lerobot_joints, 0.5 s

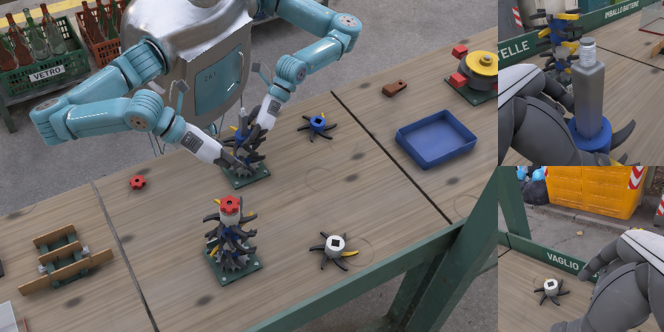R joints 150 81 -109 107 -72 62 -127, 515 -323 334, 11 63 -76, 98 -18 0, 38, tips 15 10 125, 15 83 125, 6 43 74. L joints 91 18 -80 111 76 -49 60, 388 -135 152, -44 -43 -79, -69 72 0, 32, tips 16 -14 124, 15 -77 125, 6 -44 63. Torso joints 208. Base. Camera 1091 -883 1274, -43 47 -77, 74 67 0
{"right_j1.pos": 150.1, "right_j2.pos": 81.2, "right_j3.pos": -109.3, "right_j4.pos": 107.5, "right_j5.pos": -72.5, "right_j6.pos": 61.8, "right_j7.pos": -127.5, "right_grip.pos": 40, "right_thumb_x.pos": 15.5, "right_thumb_y.pos": 10.5, "right_thumb_z.pos": 124.6, "right_index_x.pos": 15.3, "right_index_y.pos": 83.4, "right_index_z.pos": 125.4, "right_middle_x.pos": 6.2, "right_middle_y.pos": 43.4, "right_middle_z.pos": 74.0, "left_j1.pos": 91.4, "left_j2.pos": 18.0, "left_j3.pos": -80.0, "left_j4.pos": 111.2, "left_j5.pos": 75.9, "left_j6.pos": -49.2, "left_j7.pos": 60.3, "left_grip.pos": 33, "left_thumb_x.pos": 15.6, "left_thumb_y.pos": -13.8, "left_thumb_z.pos": 124.3, "left_index_x.pos": 15.1, "left_index_y.pos": -77.1, "left_index_z.pos": 125.1, "left_middle_x.pos": 6.3, "left_middle_y.pos": -44.4, "left_middle_z.pos": 63.1, "t1.pos": 208.1, "forward.pos": 0.0, "left.pos": 0.0, "turn_left.pos": 0.0}

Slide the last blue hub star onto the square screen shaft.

{"right_j1.pos": 150.1, "right_j2.pos": 81.2, "right_j3.pos": -109.3, "right_j4.pos": 107.5, "right_j5.pos": -72.5, "right_j6.pos": 61.8, "right_j7.pos": -127.5, "right_grip.pos": 40, "right_thumb_x.pos": 15.4, "right_thumb_y.pos": 10.2, "right_thumb_z.pos": 124.3, "right_index_x.pos": 15.3, "right_index_y.pos": 83.8, "right_index_z.pos": 125.3, "right_middle_x.pos": 6.2, "right_middle_y.pos": 43.4, "right_middle_z.pos": 74.2, "left_j1.pos": 91.4, "left_j2.pos": 18.0, "left_j3.pos": -79.9, "left_j4.pos": 111.2, "left_j5.pos": 75.9, "left_j6.pos": -49.2, "left_j7.pos": 60.3, "left_grip.pos": 40, "left_thumb_x.pos": 15.7, "left_thumb_y.pos": -9.7, "left_thumb_z.pos": 124.3, "left_index_x.pos": 15.1, "left_index_y.pos": -82.8, "left_index_z.pos": 125.1, "left_middle_x.pos": 6.3, "left_middle_y.pos": -43.0, "left_middle_z.pos": 72.9, "t1.pos": 208.1, "forward.pos": 0.0, "left.pos": 0.0, "turn_left.pos": 0.0}
